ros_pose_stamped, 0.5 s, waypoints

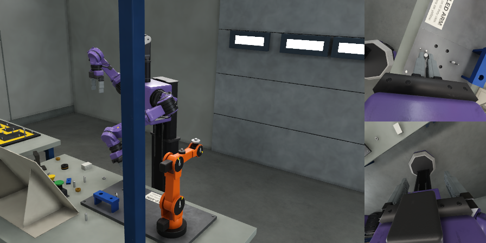R 341 -111 440, 0 0 -100, 0 -100 0, 94. L 448 417 113, -23 42 -88, 88 48 0, 10. Base. Camera 1290 1849 925, -61 -73 -31, -77 64 3
right_pose: {position: {x: 0.3406, y: -0.1108, z: 0.4402}, orientation: {x: -1.000, y: 0.000, z: -0.001, w: 0.000}}
right_gripper: {position: 0.0940}
left_pose: {position: {x: 0.4480, y: 0.4171, z: 0.1130}, orientation: {x: -0.495, y: -0.834, z: -0.124, w: 0.212}}
left_gripper: {position: 0.0102}
base: {forward: 0.0000, left: 0.0000, turn_left: 0.000}

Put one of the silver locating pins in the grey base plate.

right_pose: {position: {x: 0.3409, y: -0.1110, z: 0.4402}, orientation: {x: -1.000, y: 0.000, z: 0.000, w: 0.000}}
left_pose: {position: {x: 0.4641, y: 0.4745, z: 0.0600}, orientation: {x: -0.474, y: -0.794, z: -0.197, w: 0.326}}
left_gripper: {position: 0.0002}
base: {forward: -0.0001, left: 0.0000, turn_left: 0.000}
